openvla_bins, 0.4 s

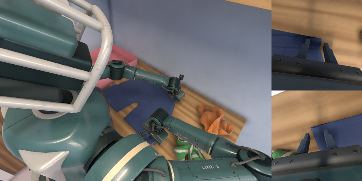R 81 242 722, -6 65 76, -67 -59 45, 41. L 253 41 923, 29 35 89, 66 60 -45, 40. Base. Camera 1475, 2 -69 -72

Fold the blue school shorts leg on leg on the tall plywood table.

128 130 131 128 128 128 94 129 130 131 128 128 128 92 128 128 128
